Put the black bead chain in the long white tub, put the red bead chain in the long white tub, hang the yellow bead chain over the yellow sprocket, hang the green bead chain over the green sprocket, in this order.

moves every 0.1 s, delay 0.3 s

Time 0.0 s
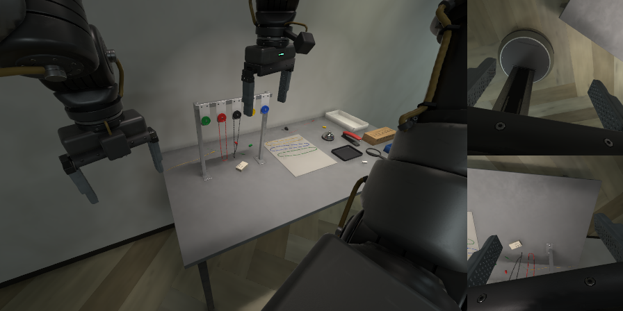C536 R522545358500600500425500434110e575479322 L453565315500600500575500566110e437484248

hold
R500500500 B500500498
B501500494
B502500487
L500500500 B503500481
B503500474
R501500500 L501500500 B504500468
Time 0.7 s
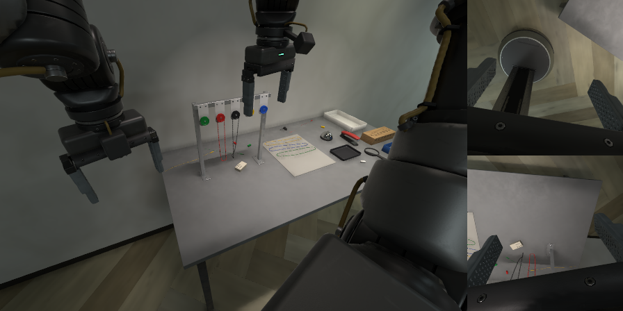C536 R522545358500600500425500434110e574479323 L453565315500600500575500566110e437484248

B505500462
B506500458
R501500500 B506500451
B507500446
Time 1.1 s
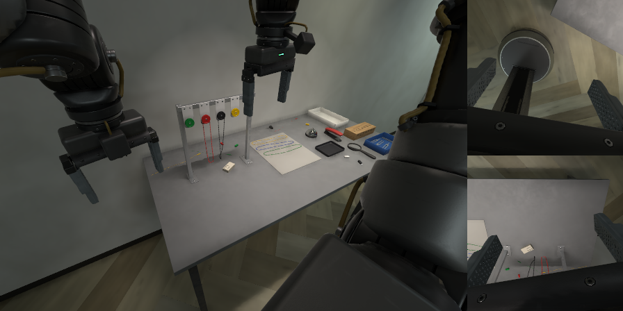C536 R522545358500600500425500434110e574479323 L453565315500600500575500566110e436484247

B508500442
B508499437
L501500500 B509499432
B510499430
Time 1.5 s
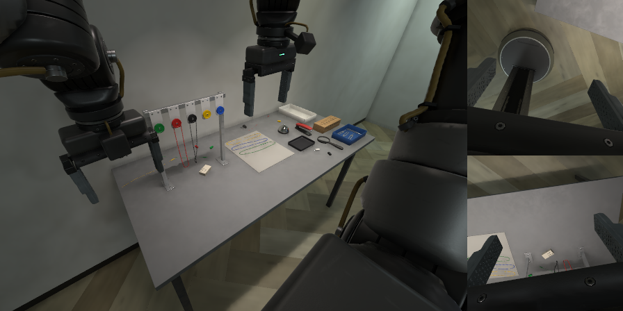C536 R522545358500600500425500434110e573479323 L453565315500600500575500566110e436484247

R501499499 B510499427
B510499422
L501499500 B510499421
B511499418
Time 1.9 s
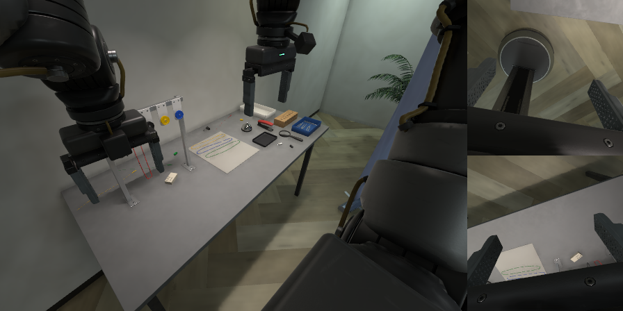C536 R522545358500600500425500434110e572479324 L453565315500600500575500566110e436484246

R501500500 B511499417
B512499415
B511499415
B511499415
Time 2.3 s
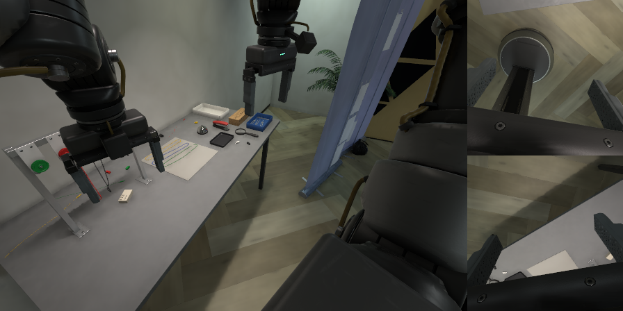C536 R523545358500600500425500434110e572479324 L453565315500600500575500566110e436484246

B511499416
B511499416
B511499416
B511499420
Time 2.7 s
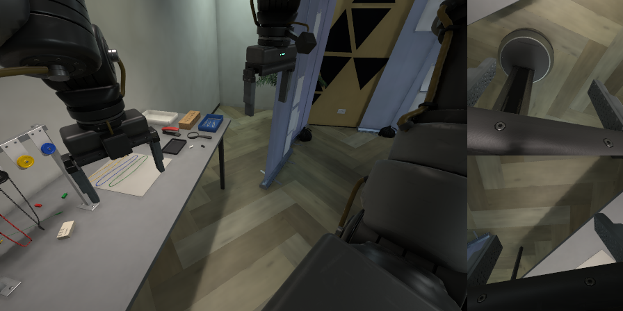C536 R523545358500600500425500434110e572479323 L453565315500600500575500566110e437484246

B511499422
B510499424
L499500499 B509499426
B509499431
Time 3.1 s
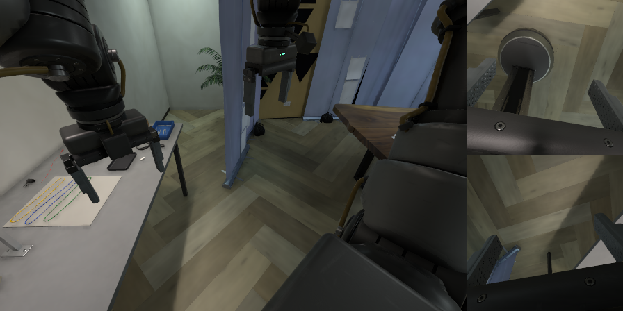C536 R523545358500600500425500434110e572479323 L453565315500600500575500566110e436484246

B509499435
B508499438
B507499442
R499500499 B507499449
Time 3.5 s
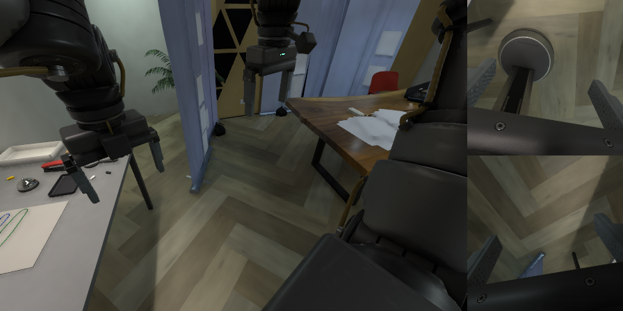C536 R523545358500600500425500434110e573479323 L453565315500600500575500566110e436484246

B507499453
B505499459
L499500499 B504499465
R499499499 B504499470
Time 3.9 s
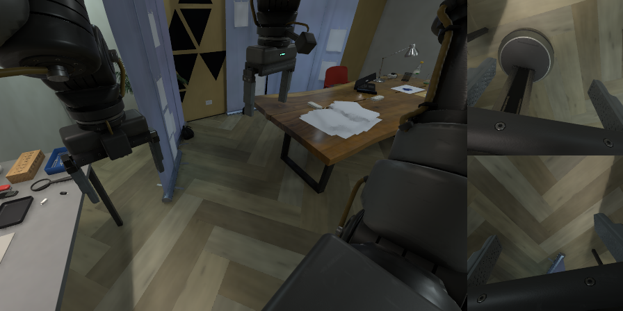C536 R522545358500600500425500434110e573479323 L453565315500600500575500566110e436484247

B503499477
B502500483
R498500500 L498500499 B501500489
hold
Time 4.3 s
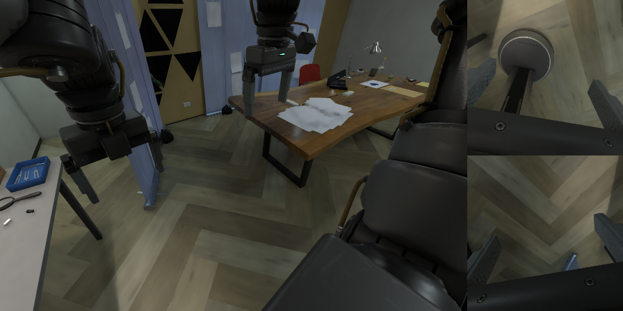C536 R522545358500600500425500434110e574479323 L453565315500600500575500566110e436484248

B503500498
B509500500
B516500501
B523500502
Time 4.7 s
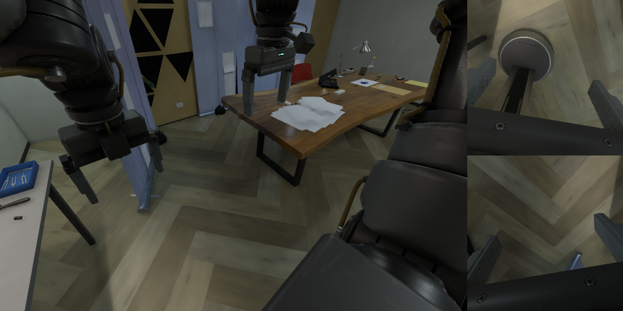C536 R522545358500600500425500434110e575479322 L453565315500600500575500566110e436484248

B530500503
B537500504
B543500504
B548500503
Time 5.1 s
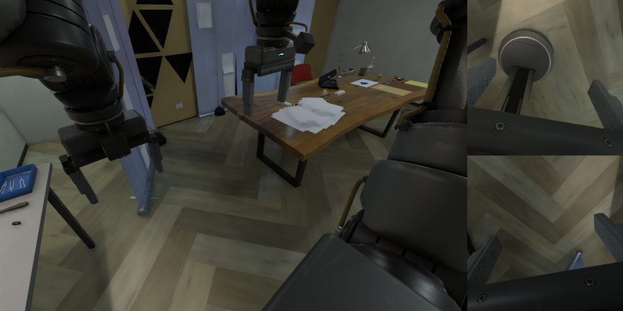C536 R522545358500600500425500434110e575479322 L452565315500600500575500566110e437484248

B553500502
B558500502
B562500502
B566500502
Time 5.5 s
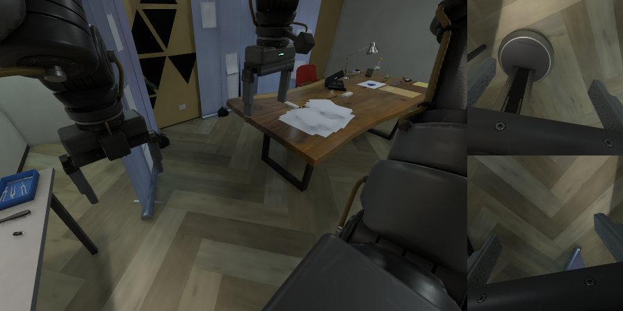C536 R522545358500600500425500434110e576479320 L453565315500600500575500566110e438484247

B568500502
B570501503
B573501502
B572500500
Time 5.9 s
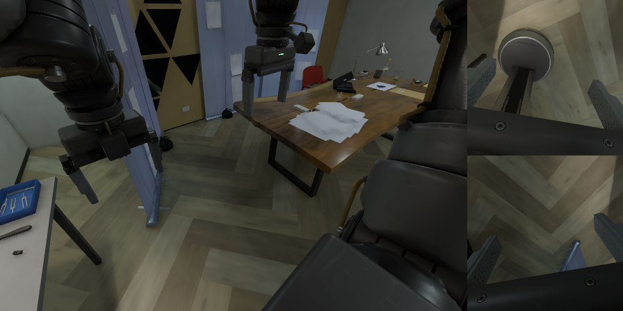C536 R522545358500600500425500434110e577479319 L453565315500600500575500566110e439484246

B572500499
B573501501
B570501501
B569500500
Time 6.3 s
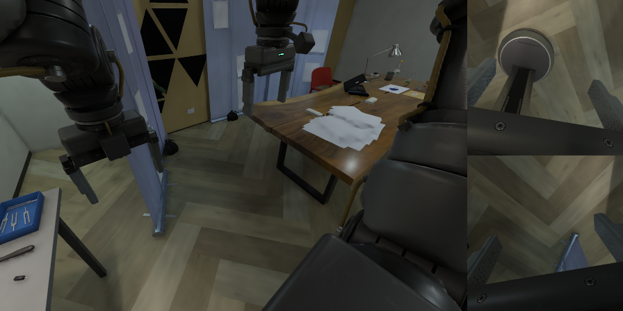C536 R522545358500600500425500434110e578479319 L453565315500600500575500566110e439484245

B566500499
B563500500
B558500500
B554500500
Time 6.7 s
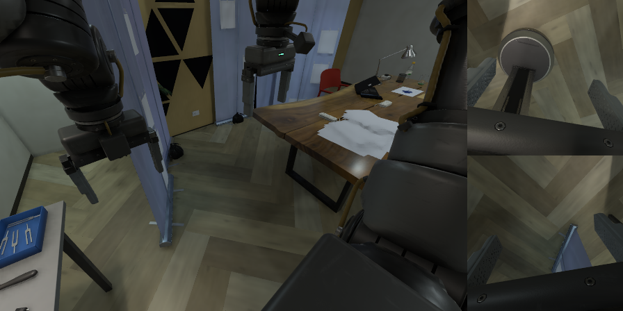C536 R522545358500600500425500434110e578479319 L453565315500600500575500566110e439484245

B550500501
B544500501
B538500500
B531500500
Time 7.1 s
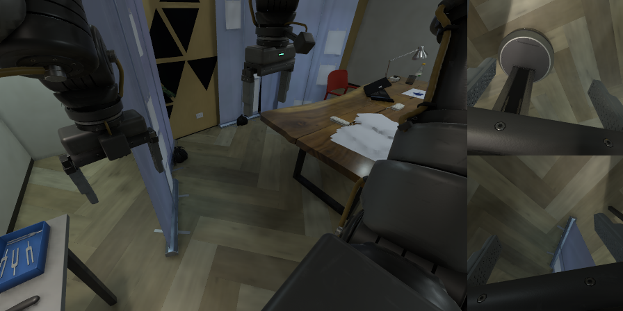C536 R522545358500600500425500434110e577479320 L453565315500600500575500566110e438484246

B524500500
B518500500
B511500500
hold
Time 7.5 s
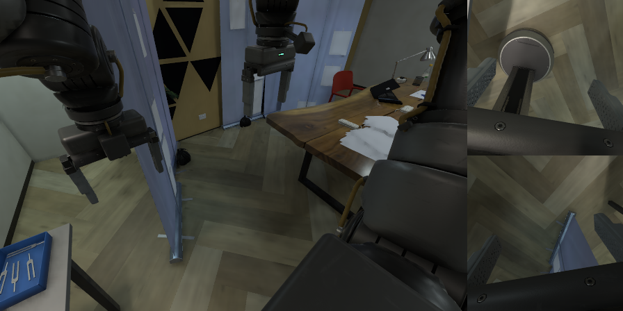C536 R522545358500600499425500434110e575478321 L453565315500600500575500566110e437484248

B501500502
B501500507
B501500513
B502500519
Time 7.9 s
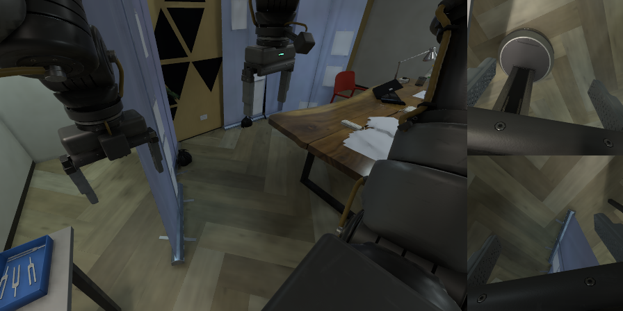C536 R522545358500600500425500434110e575478322 L453565315500600500575500566110e437484248

B503500525
R497500500 L498500500 B503500530
B503501535
B504501540
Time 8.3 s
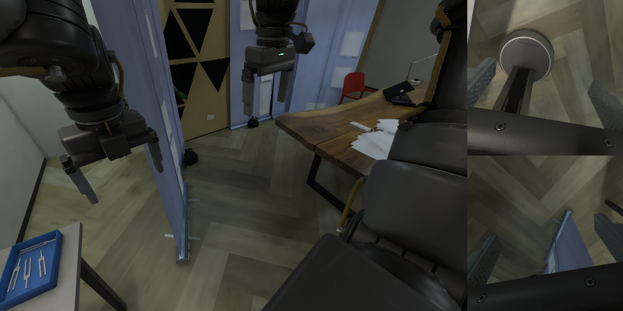C536 R522545358500600500425500434110e576479321 L452565315500600500575500566110e437484249

B505501545
B506501549
L498500500 B506501554
B506501557
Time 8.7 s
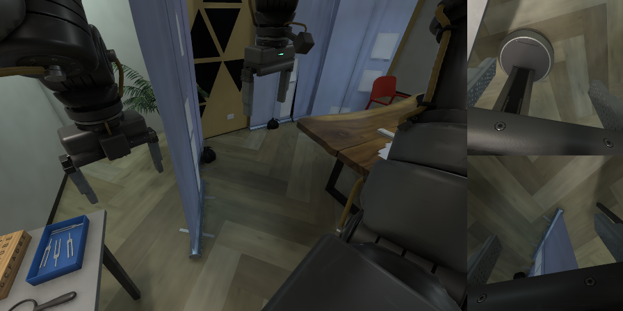C536 R522545358500600500425500434110e574479322 L452565315500600500575500566110e436484248

B507501561
R499499498 B508501565
B508501568
B508501572
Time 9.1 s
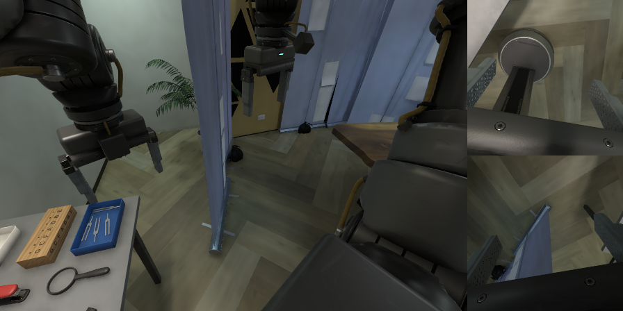C536 R522545358500600500425500434110e577479320 L452565315500600500575500566110e437484249

B508501575
L499500499 B508501577
B508501580
B509501582
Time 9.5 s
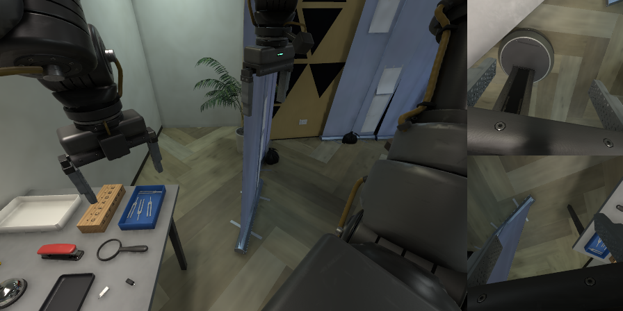C536 R521545358500600500425500434110e577478320 L452565315500600500575500566110e438484250

B509501584
B509501583
B509501585
L500500499 B509501587
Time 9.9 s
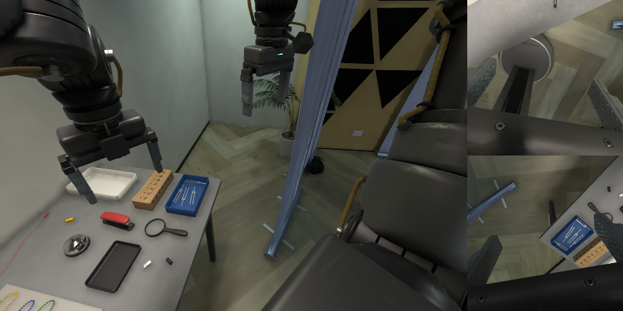C536 R521545358500600500425500434110e578478320 L452565315500600500575500566110e437484250

B509501587
B509501585
R499499499 B510501585
B510501586
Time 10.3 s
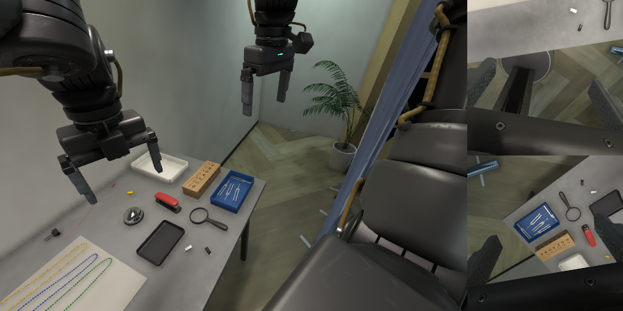C536 R521545358500600500425500434110e578478319 L452565315500600500575500566110e437484250

B509501583
B508502582
B508502581
B508502579
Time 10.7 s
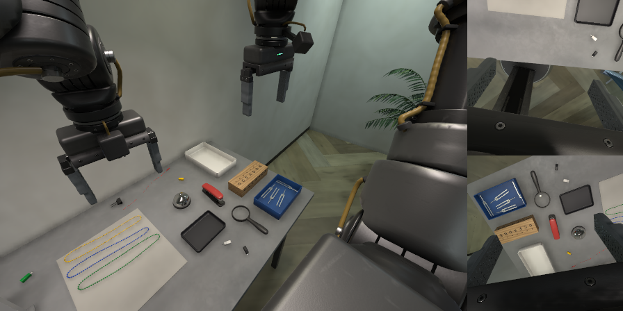C536 R521545358500600500425500434110e578478320 L452565315500600500575500566110e438484250

B508502576
B508502572
B508501568
B507501567
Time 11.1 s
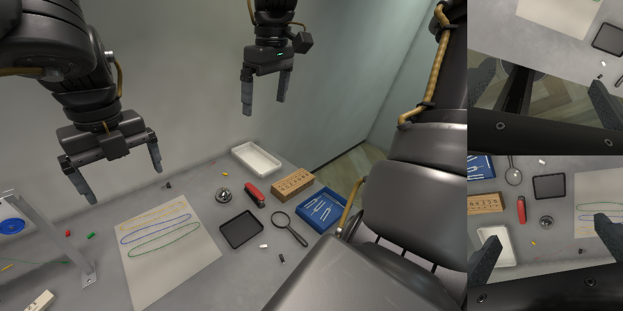C536 R521545358500600500425500434110e578478320 L452565315500600500575500566110e437484250

R501500499 B506501563
L501499499 B506502560
B506501556
B505501550
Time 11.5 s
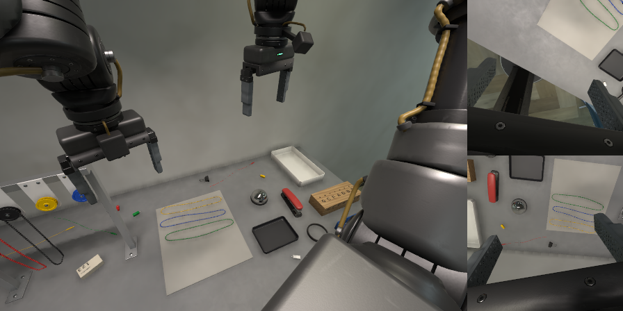C536 R521545358500600500425500434110e577478320 L452565315500600500575500566110e437484249

R501500500 B504501546
B504501543
B504501538
B503501531
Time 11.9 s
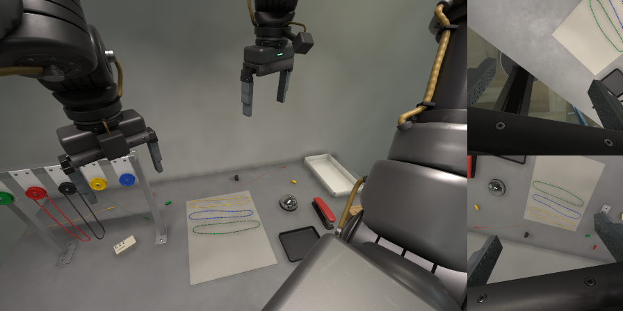C536 R522545358500600500425500434110e577478321 L452565315500600500575500566110e437484249

L500500500 B502501526
B502501522
R502499500 B502501517
R502500500 L502500500 B501501511
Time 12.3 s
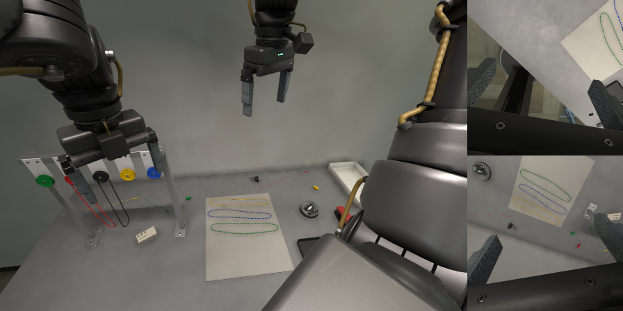C536 R522545358500600500425500434110e576478322 L452565315500600500575500566110e437484249

L501500500 B500501505
R502500499
hold
hold
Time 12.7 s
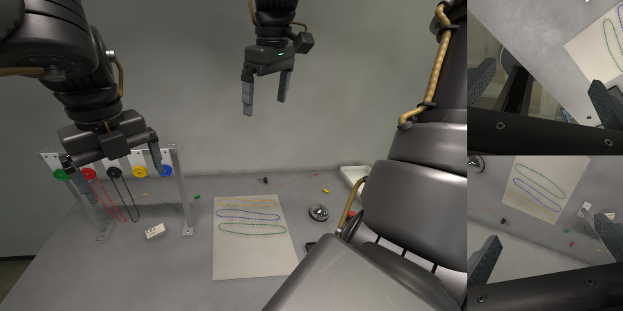C536 R522545358500600500425500434110e575478322 L453565315500600500575500566110e437484248

hold
hold
R499501500 L500501500
R500505500e500505500 L500505500e500505500
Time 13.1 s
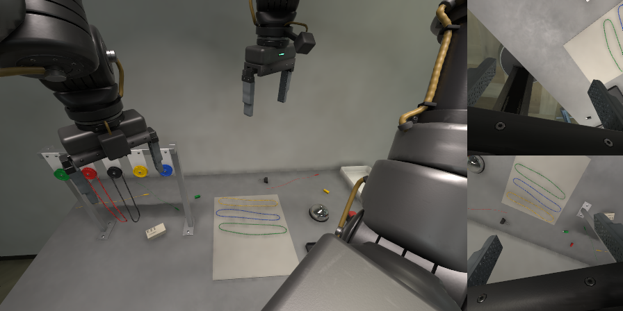C536 R522545358500600500425500434110e575479322 L453565315500600500575500566110e436484248

R501512500e500513500 L500513500e500513500
R501521500e501521500 L500521499e499520500
R500527500e502525502 L500527500e498524501
R499527500e501525502 L500526500e499524501
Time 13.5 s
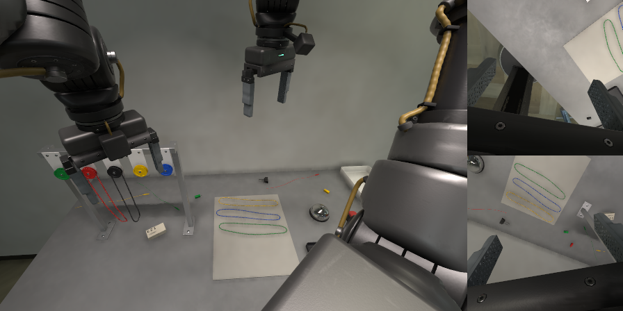C536 R522545358500600500425500434110e575478322 L453565315500600500575500566110e437483249

R499525499e501524501 L500525500e499524501
R500523499e500523500 L500523500e500523500
R500522499e500523500 L500522499e500522500
R500521499e500522500 L500521499e500522499
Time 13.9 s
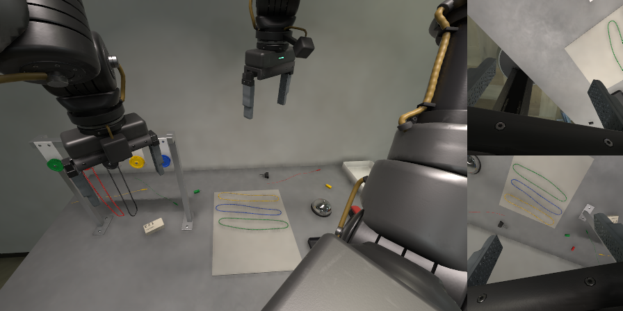C536 R522547358500600500425500434110e575479323 L453567315500600500575500566110e436484249

R500521500e500522500 L500521500e500522500
R500520500e500521499 L500520500e501521500
R500515500e498518497 L500515500e502519498
R500508499e497511496 L500508499e502512498
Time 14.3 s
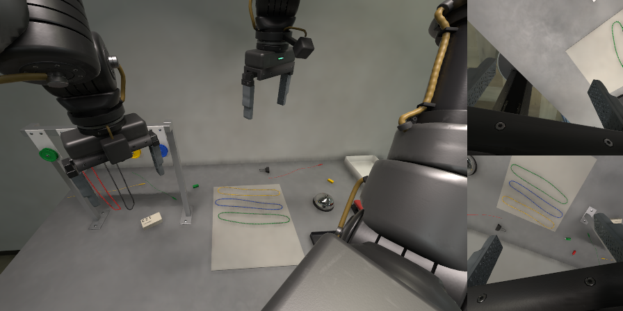C536 R522547358500600500425500434110e575478323 L453567315500600500575500566110e436483249

hold
hold
hold
hold
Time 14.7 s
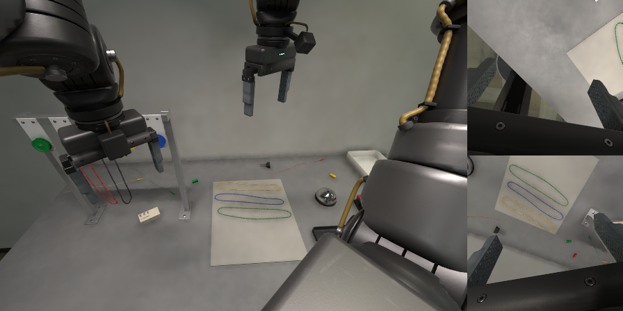C536 R522545358500600500425500434110e575478322 L453565315500600500575500566110e437484248

hold
R505497503504496505460e516502493 L492503493500497500500
R512492506508492510460e535506486 L483507484500493500500
R520485509513486517460e559515479 L472511473500488500500
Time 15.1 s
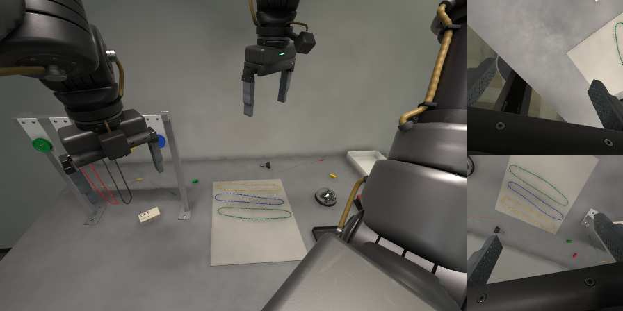C536 R522545358500600500425500434110e575478322 L453565315500600500575500566110e437484248

R526482511516482522460e575531478 L464514465500484500500
R524485511519479526460e583553486 L458516460500481500500
R517492510520479528460 L456518459500480500500
R506497508519481526460 L459517462500482500500
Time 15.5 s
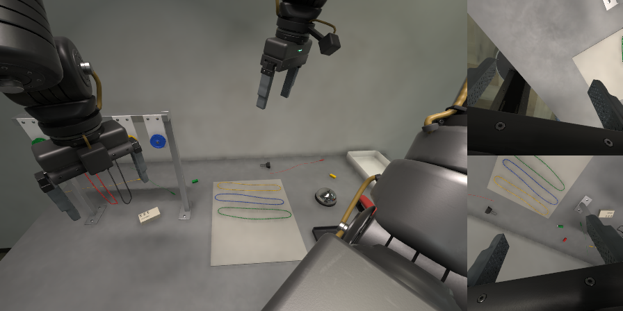C536 R528541361483598511435497424086e588481317 L445569308500600500567500574110e429483245

R498500506518482523500 L461516466499483500500
R492501503515485519500 L468513472499486500500
R488502501511489514500 L477509479500490500500
R487501500508492510500 L483506484500493501500
